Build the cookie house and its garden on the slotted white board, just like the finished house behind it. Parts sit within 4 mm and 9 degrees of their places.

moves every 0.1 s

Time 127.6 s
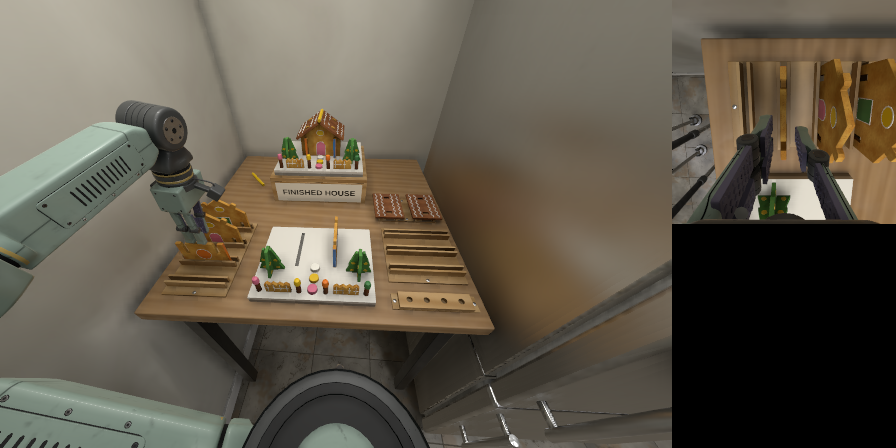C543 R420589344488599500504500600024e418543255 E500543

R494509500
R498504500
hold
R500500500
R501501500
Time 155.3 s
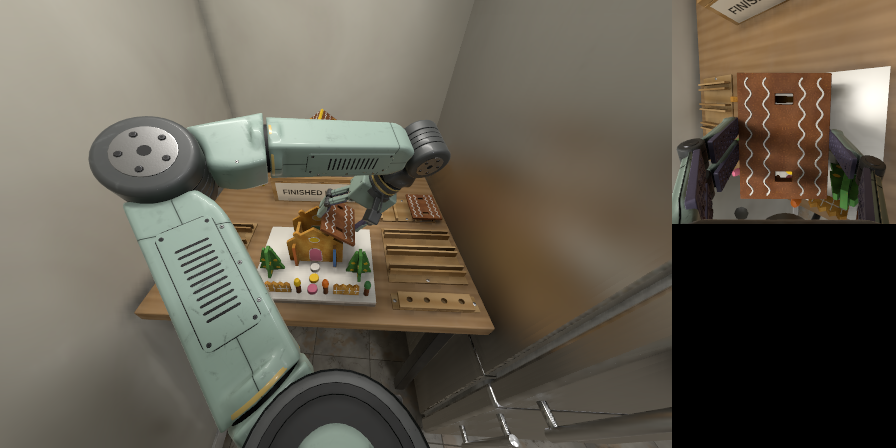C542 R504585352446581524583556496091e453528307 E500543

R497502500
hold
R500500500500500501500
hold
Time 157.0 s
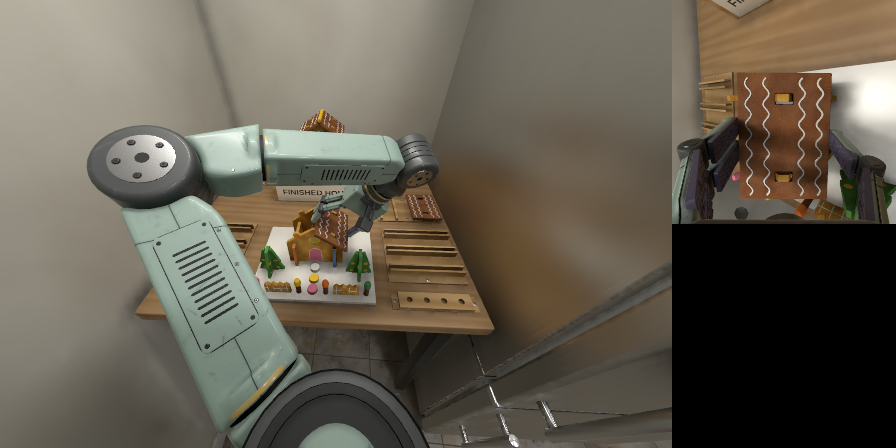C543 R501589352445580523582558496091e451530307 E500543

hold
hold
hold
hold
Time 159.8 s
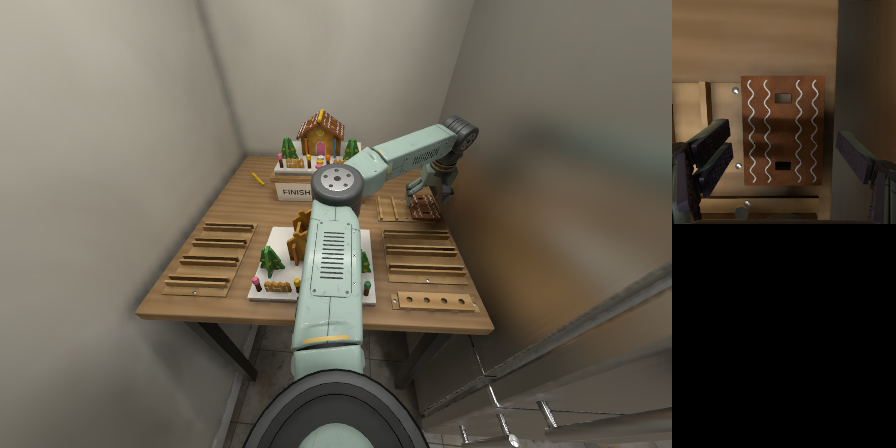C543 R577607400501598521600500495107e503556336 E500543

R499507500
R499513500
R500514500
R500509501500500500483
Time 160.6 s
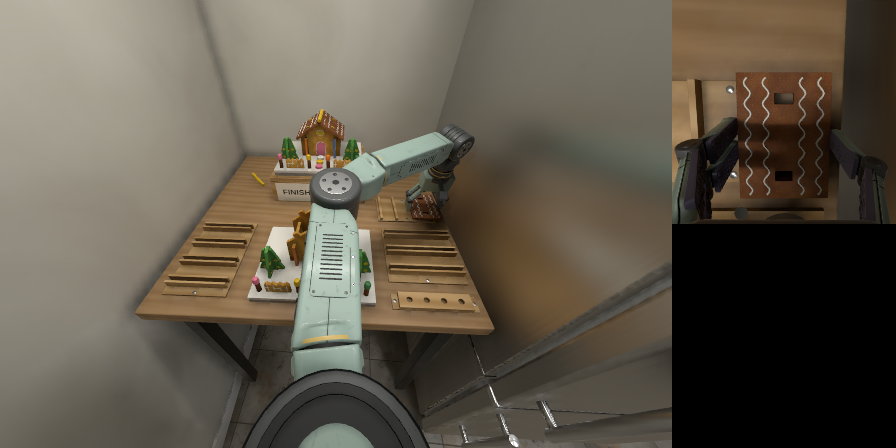C543 R577612400501598521600500495093e502559336 E500543

hold
R500498500
R500484500
R500467500500500499500
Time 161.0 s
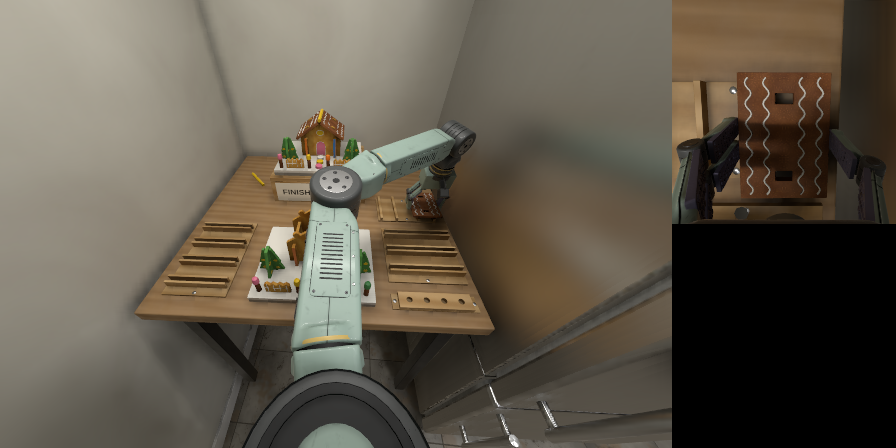C543 R577608400501598521600500495092e502557336 E500543

R501451500500500498500
R500443500500500497500
R500439500500500497500
R499440500500499497500
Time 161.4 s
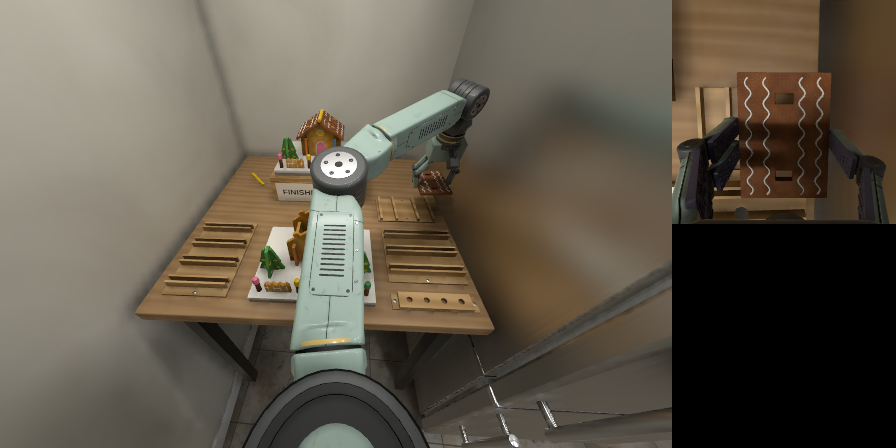C543 R576585400505598521600496495091e504547333 E500543

R497441498500500497500
R491445495500500497500
R474457490500500495500
R459474484500500493500e445494495
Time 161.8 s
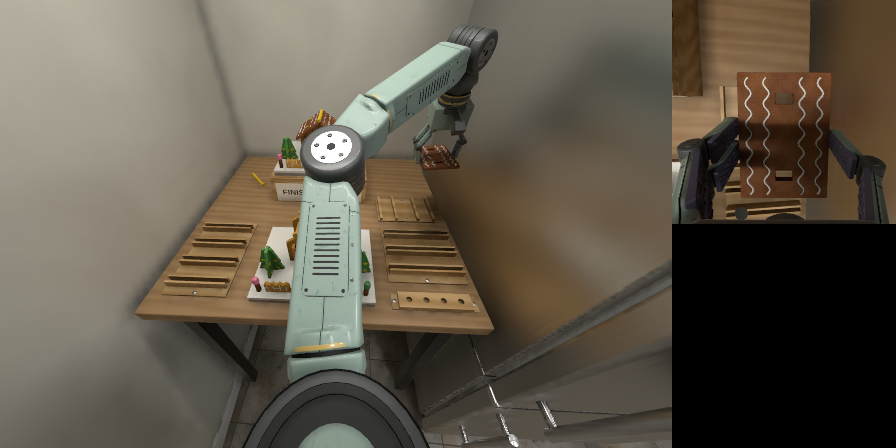C542 R569564397511597521599489495092e502538330 E500543

R448490480500500493500e428504493
R446501477499500493500
R445507477499500494500
R444508477499500494500
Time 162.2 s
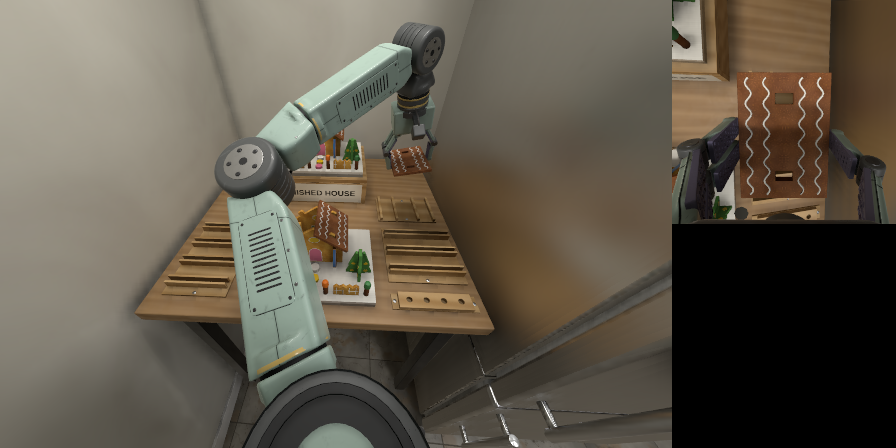C543 R550564389520596521598481495092e472540326 E500543

R444508476499500493500
R444507476499500493500
R444507476498500493500
R445508477498500494500
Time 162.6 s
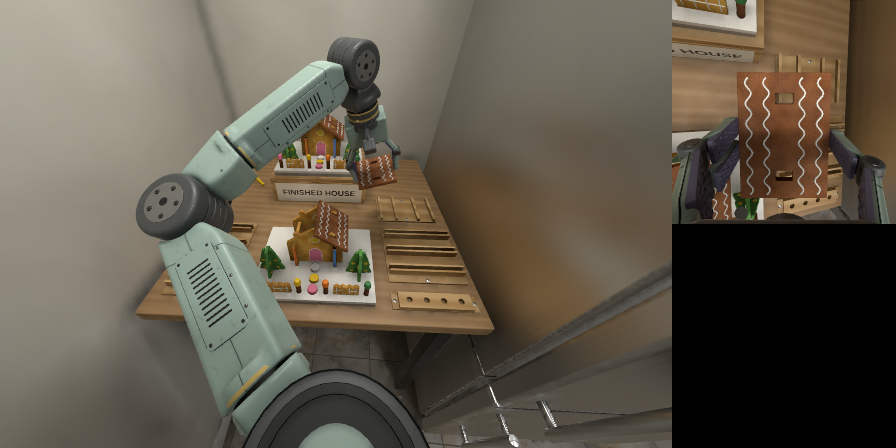C543 R524567378530593521595470496092e447549314 E500543

R446508477499500494500
R446507477499500494500
R444507476499500493500
R445507477499500493500
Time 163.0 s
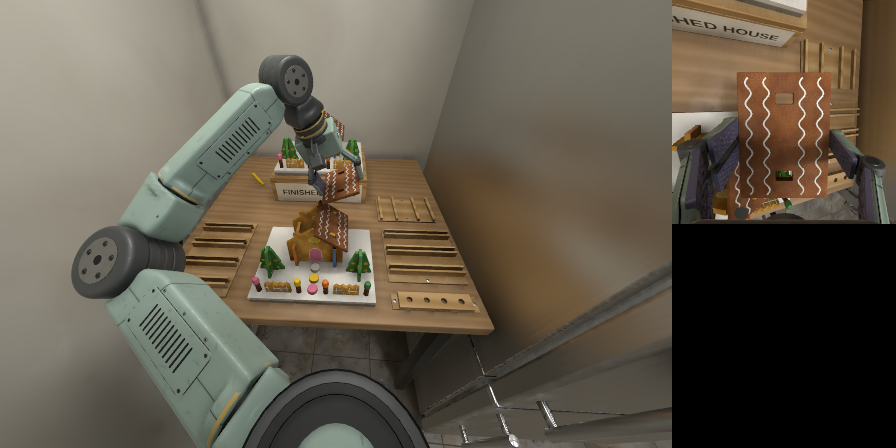C543 R501569368539590521592461496092e430559299 E500543

R444508477499501494500
R446508477499501494500
R447510477499500493500
R451512477499500493500
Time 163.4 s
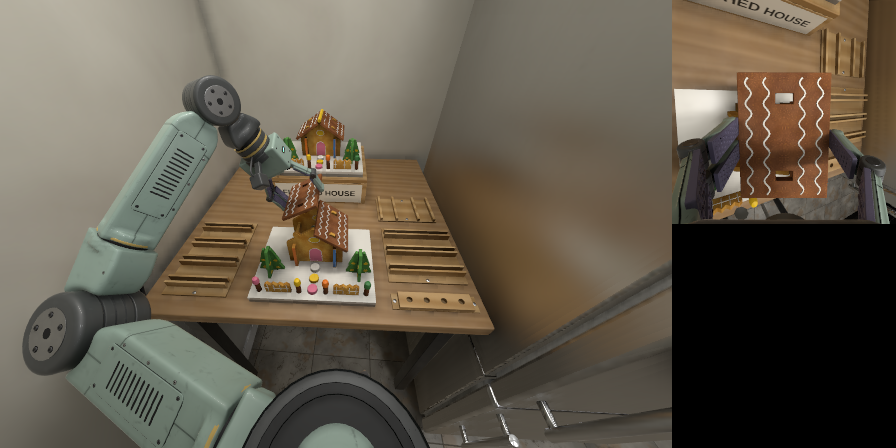C543 R479573359548586520588452496092e419572282 E500543

R468522481498500492500
R486531485498500492500
R502529492499500494500
R508521497499500496500
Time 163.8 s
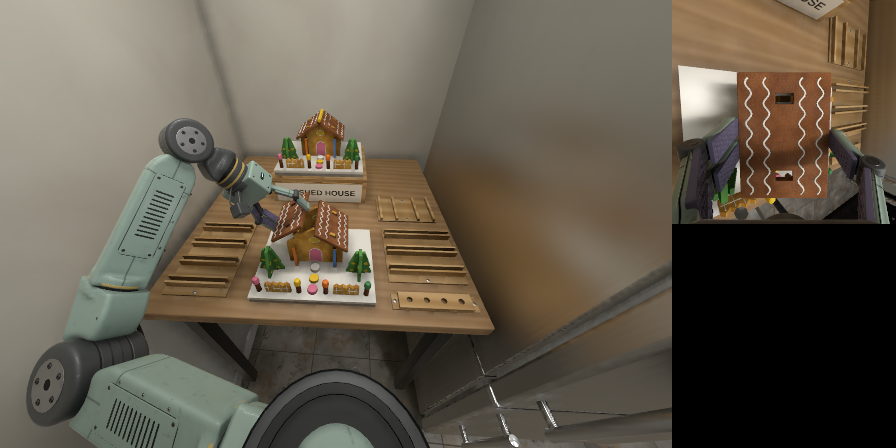C543 R474584353556580519582443497092e417586272 E500543

R507510499
R503503500
hold
hold
R502503500501500500500
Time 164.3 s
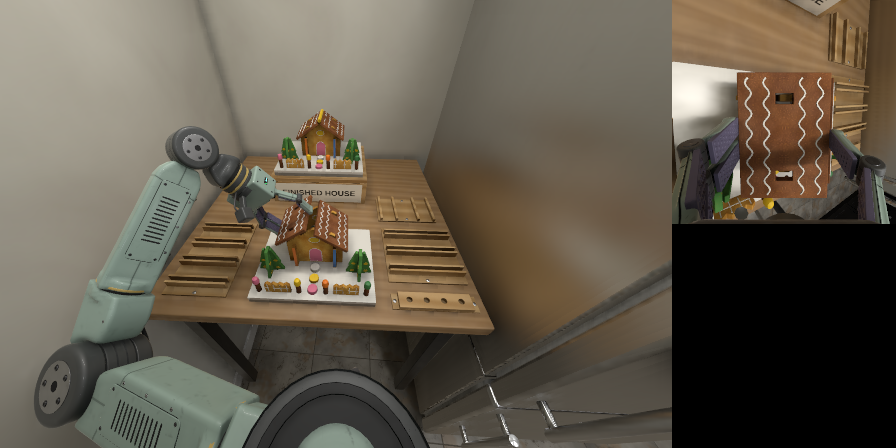C543 R475585353557580518582443497092e417588272 E500543

R503505500
R504506500
R504505500
hold
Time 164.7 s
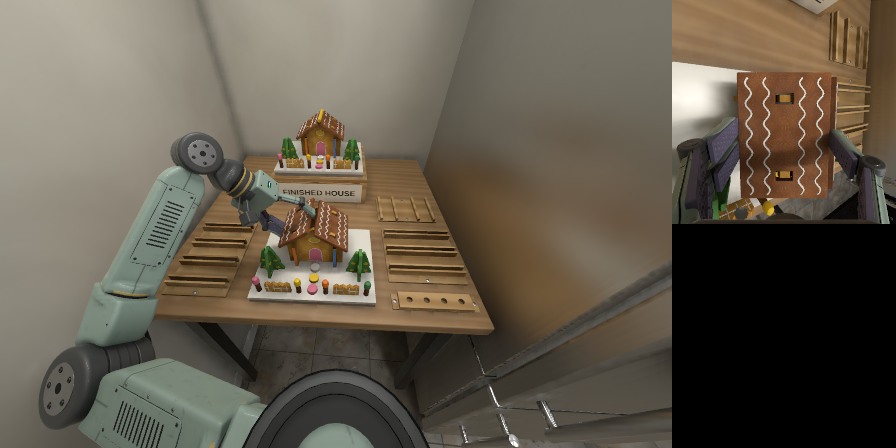C543 R477588354557580519582443496092e417590272 E500543

R501501500
hold
hold
R501502500
R502504499
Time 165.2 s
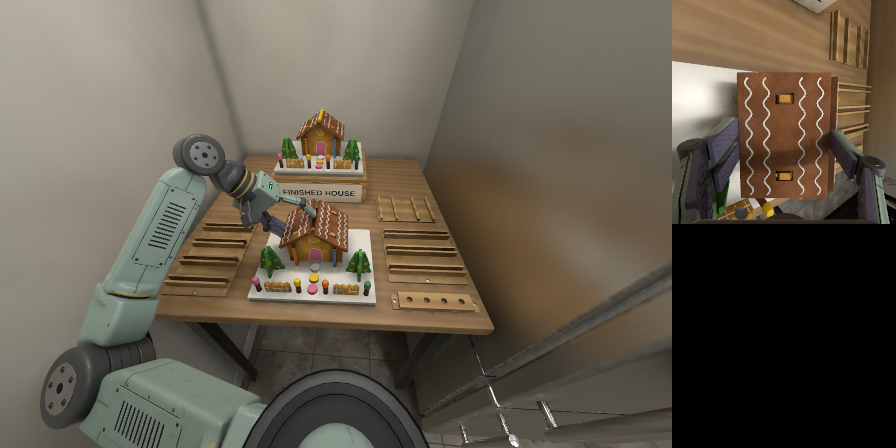C543 R477588354557580519582443496092e417591272 E500543

hold
R500501500500500500511
hold
hold
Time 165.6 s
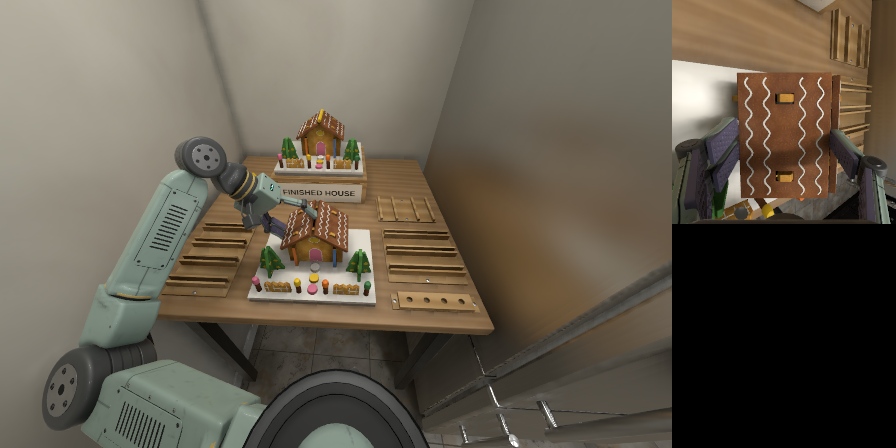C543 R478589353557580519582443496095e417591272 E500543

hold
R499498500
R493490498
R486481498
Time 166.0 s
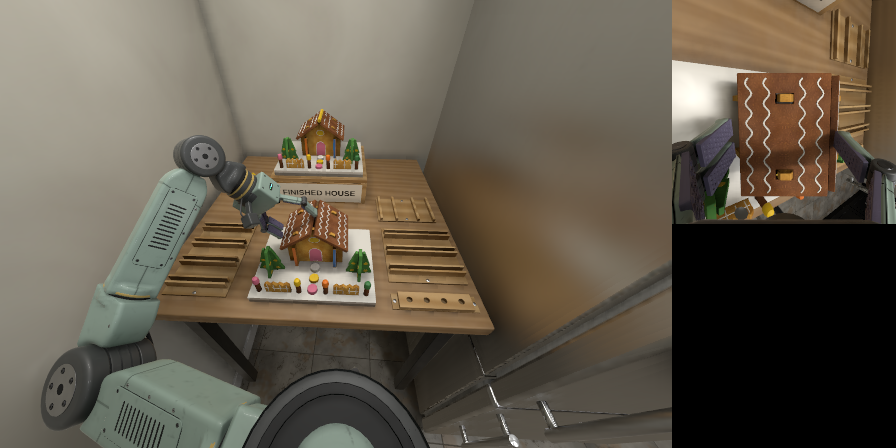C543 R477588353557580519582443496103e417590272 E500543

R479476507497497503500
R475476520493493507460
R474479532491491509460e504449524
R475484537491490510460e508443524
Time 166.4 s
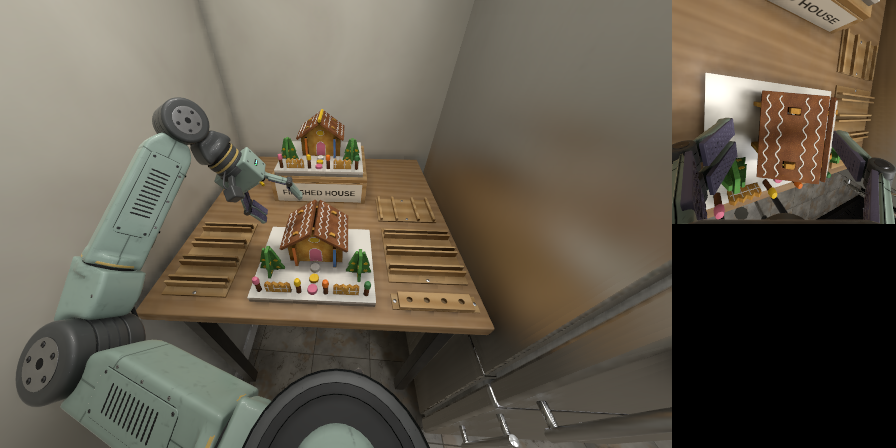C543 R467578360549585516586449507097e417576277 E500543

R478487535492491509460e511450523
R484490527494493507460e512467521
R491495516497496504460e508482513
R497499506500498502460e502494502
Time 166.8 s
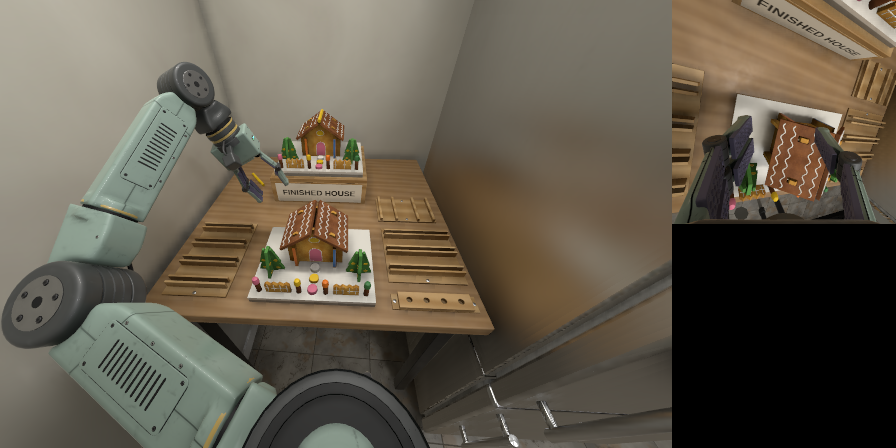C543 R460574371540591512589458519067e422561286 E500543

R499500501501499501466e500498500
Re500502501
hold
hold
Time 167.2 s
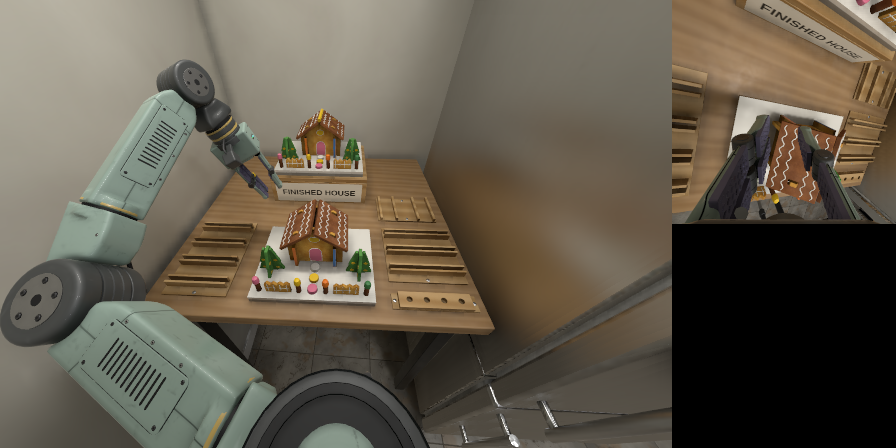C543 R460573372539591513589459520028e422561286 E500543

hold
B501500500
B508502500
B521506500
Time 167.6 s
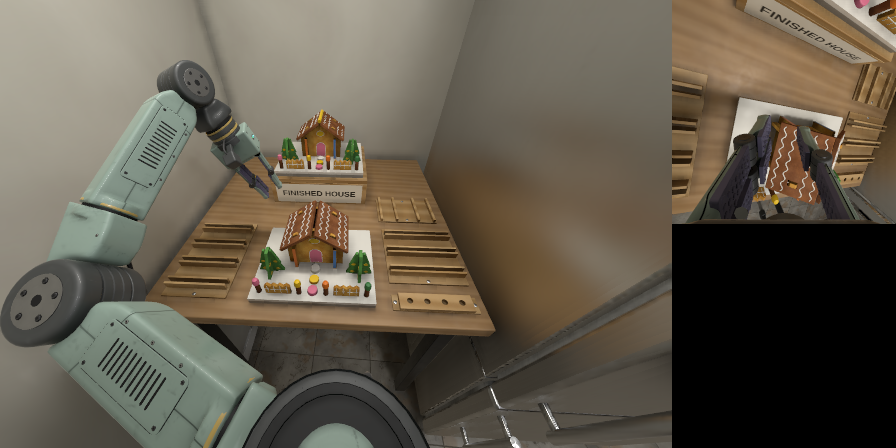C542 R460573372538591513589459520028e422561285 E500543

B536510500
B547514500
B556516500
B558517500
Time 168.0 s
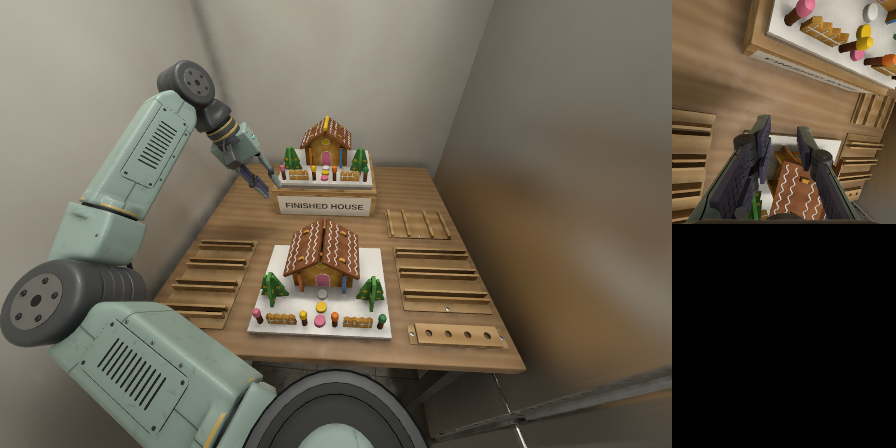C542 R460573372539591513589459520028e423561283 E500543

B556516500
B549515500
B539512500
B526508500
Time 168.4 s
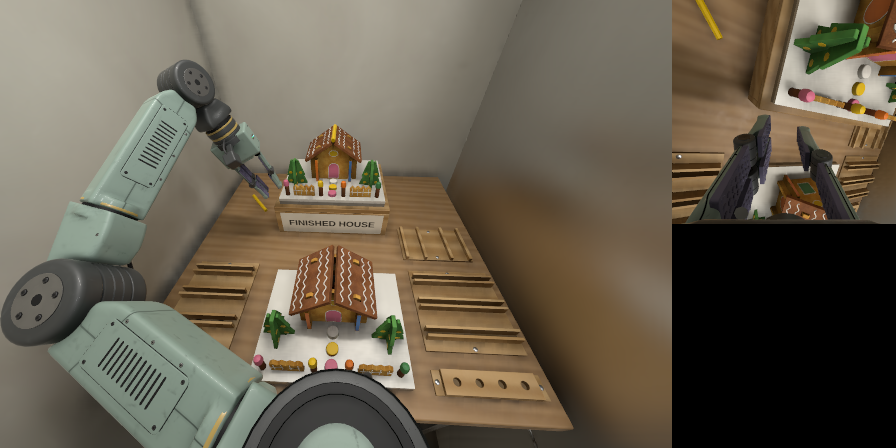C543 R460574372539591513589459520028e422560284 E500543

hold
hold
hold
hold
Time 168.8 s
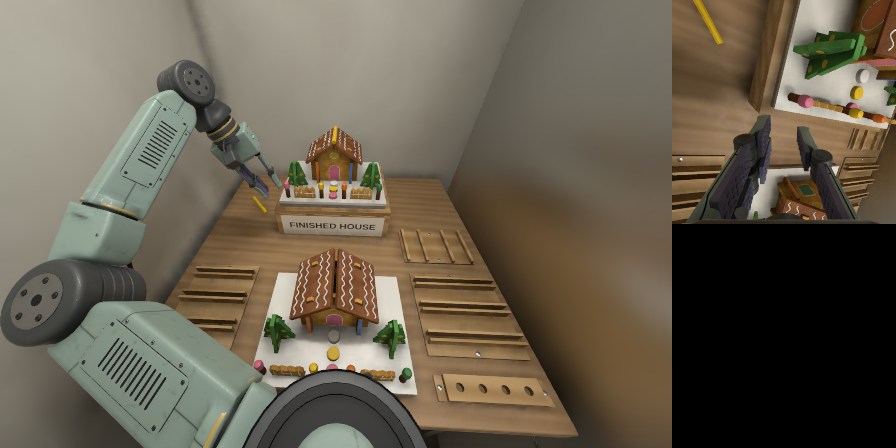C542 R460573372539591513589459520028e422561286 E500543

hold
hold
hold
R493493510498498502500e506480504
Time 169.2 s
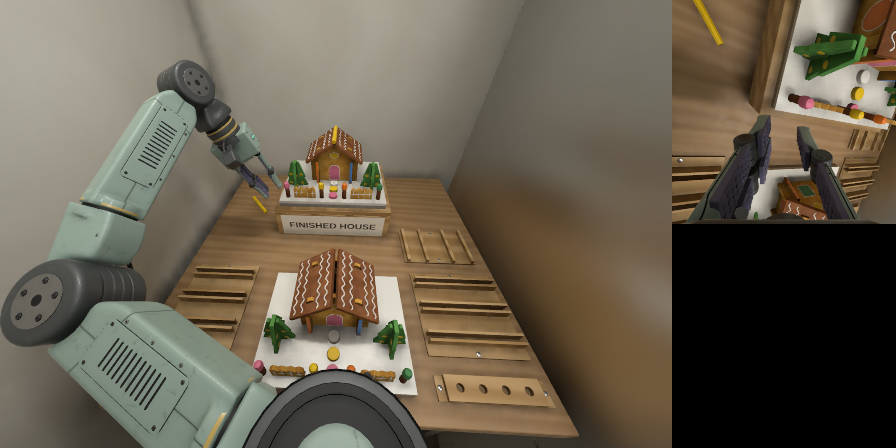C543 R460573372539591513589460521028e422561286 E500543

R485486522497495504500e514467514
R476483535495492507500e525465528
R471490542494490510500
R469505544493489512500
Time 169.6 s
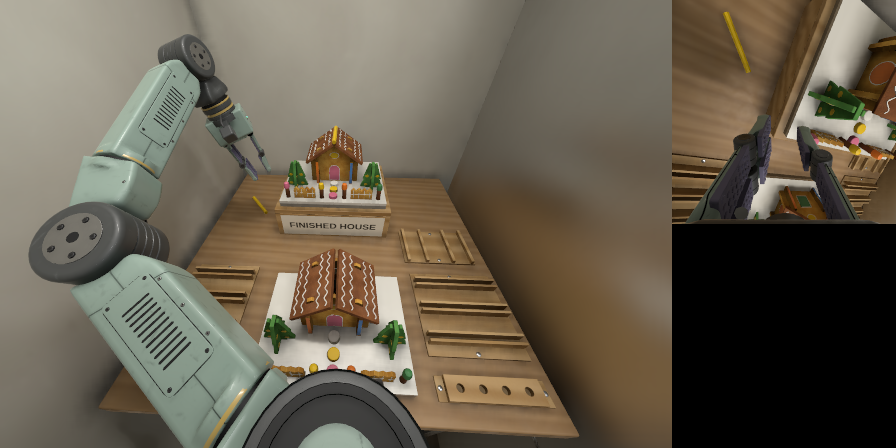C543 R449568387527596509590471534028e431548296 E500543

R471522542494488512500
R474538536495488512500
R479548529496489511500
R482552524496490510500
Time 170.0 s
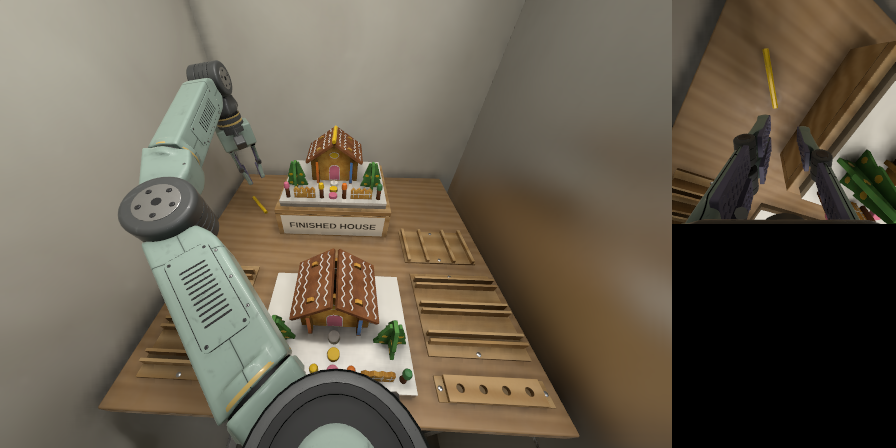C543 R440584400512599504586487549028e444548311 E500543

R484553522496491510500
R487551519497492509500
R489545515498494507500
R492535509499496504500
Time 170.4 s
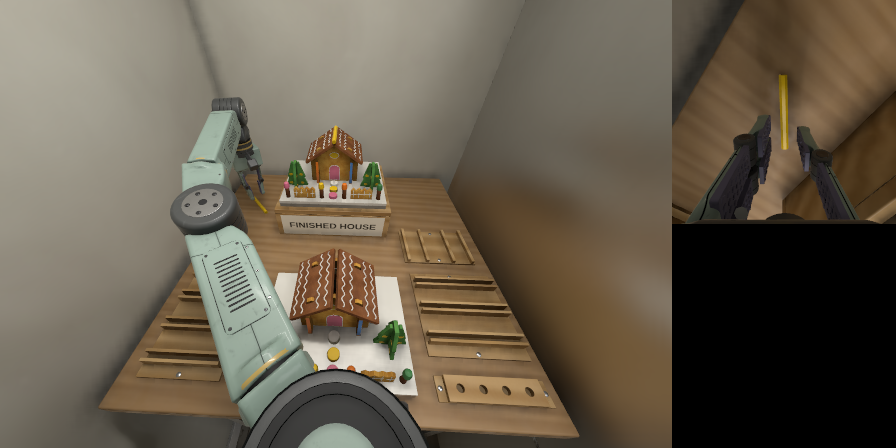C543 R434604407501600500581499558028e451557319 E500543

R497525505
R499514503
R500505501500500501500
hold
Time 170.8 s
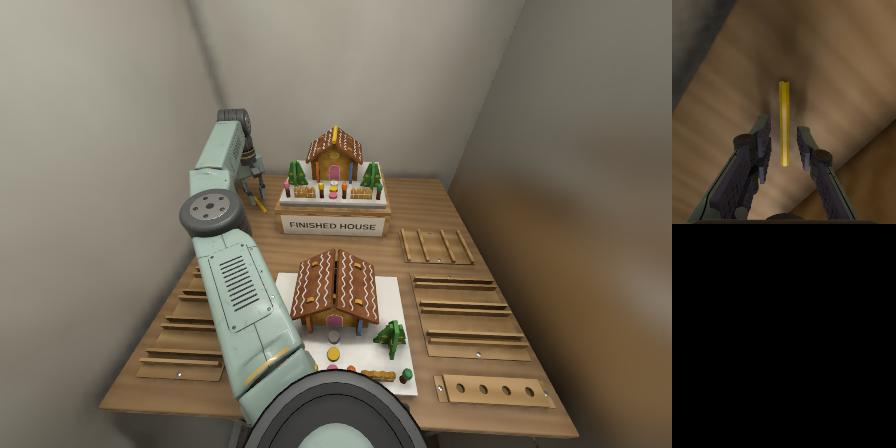C543 R434609408500600500581500559028e452560321 E500543

hold
hold
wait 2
R500499499
hold
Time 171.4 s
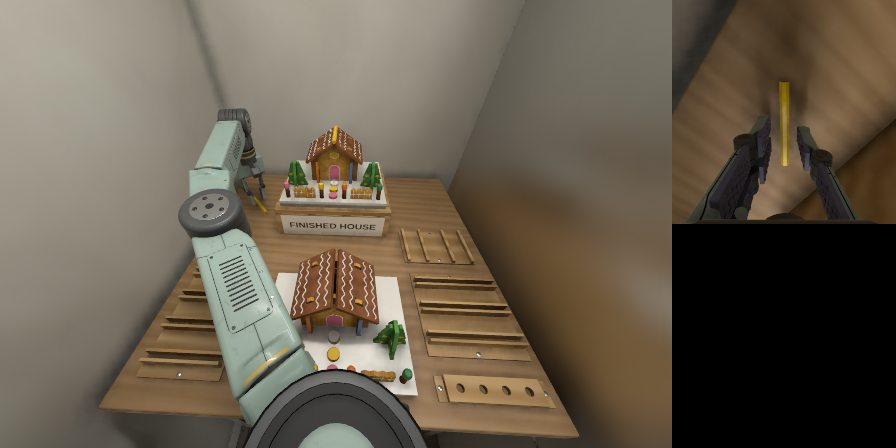C543 R434609408500600500581500559028e452560320 E500543

hold
hold
R500508501
R501514501500499500500
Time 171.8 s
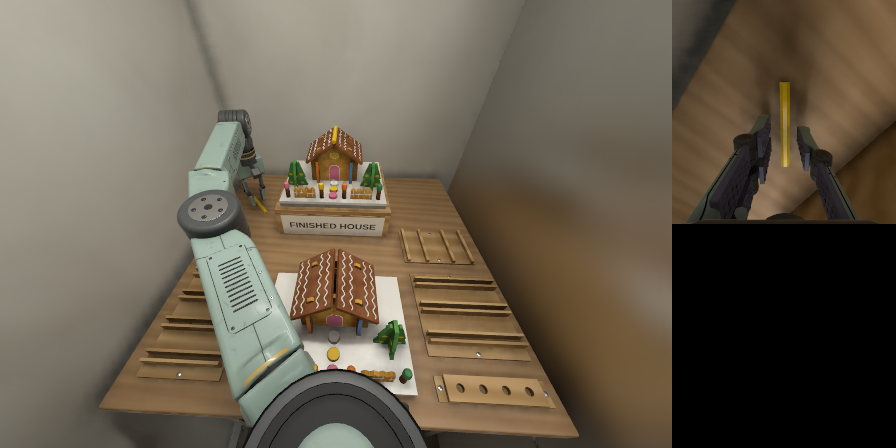C543 R434609408500600500581500559028e451560320 E500543

R501515500
R500510500
R499506500
R500502500
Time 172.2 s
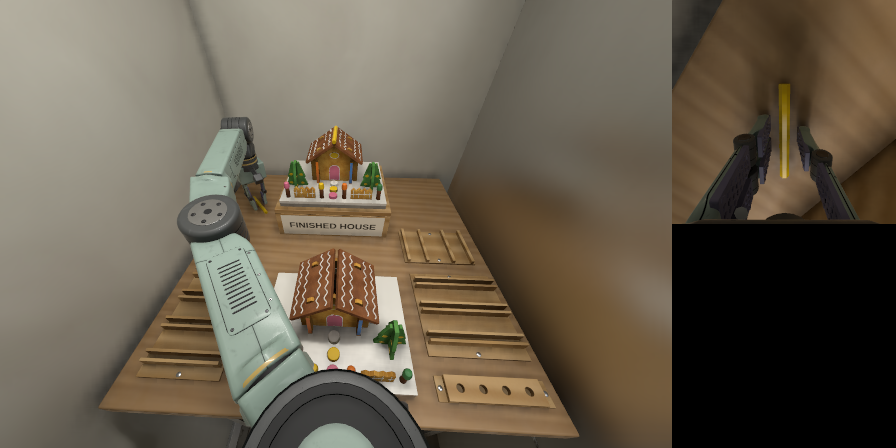C543 R434614408500600500580500560028e450563320 E500543

hold
R500499500500500500480
R500500500
hold
